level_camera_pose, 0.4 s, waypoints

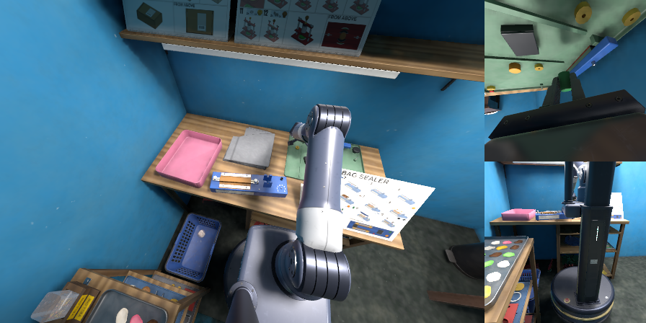R 416 727 619, 64 72 27, -38 0 92, 21. Base. Head 14 56. Camera 1605, 0 83 56, 100 0 0
R604682405564572527462500592021 B500500500 E500500

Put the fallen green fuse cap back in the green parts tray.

R607691407564572527462499592000
